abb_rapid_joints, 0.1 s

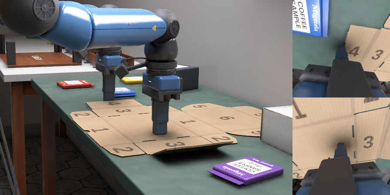R joints -21 5 84 0 -89 22, 441 -75 15, 1 -1 -100, 0 -100 1, 0. L joints 8 2 89 -1 -90 -8, 440 272 17, 0 1 -100, 0 -100 -1, 0. Torso joints 754. Base. Camera 9 -995 300, 39 90 -21, 92 -39 2
T_ROB_R: MoveAbsJ [-21.4,5.4,83.6,-0.5,-89.0,21.5], vmax, fine, tool0;
T_ROB_R: g_MoveTo 0.0;
T_ROB_L: MoveAbsJ [8.3,1.6,88.6,-0.7,-90.1,-8.2], vmax, fine, tool0;
T_ROB_L: g_MoveTo 0.0;
Set_torso [753.6];
Set_base [0.0,0.0,0.0];

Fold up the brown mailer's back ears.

T_ROB_R: MoveAbsJ [-21.3,5.3,82.3,0.0,-87.6,21.4], vmax, fine, tool0;
T_ROB_R: g_MoveTo 0.2;
T_ROB_L: MoveAbsJ [6.5,1.3,93.3,0.0,-94.8,-6.5], vmax, fine, tool0;
T_ROB_L: g_MoveTo 0.4;
Set_torso [752.8];
Set_base [0.0,-0.1,0.0];
